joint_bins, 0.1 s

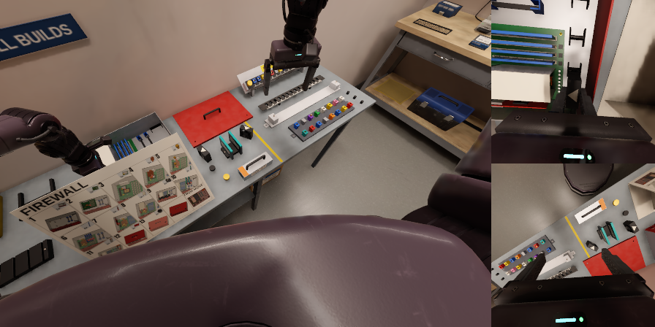R joints 135 27 -132 89 -74 39 142, 536 -201 340, 0 0 -100, 0 100 0, 110. L joints 99 63 -126 80 -63 8 -134, 481 457 77, 0 0 -100, -88 -47 0, 24. Torso joints 814. Base. Camera 122 -9 667, 48 -8 -87, -17 -99 0

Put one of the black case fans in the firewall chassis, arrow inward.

128 128 128 128 128 128 128 255 126 127 128 127 130 128 128 46 128 128 128 128
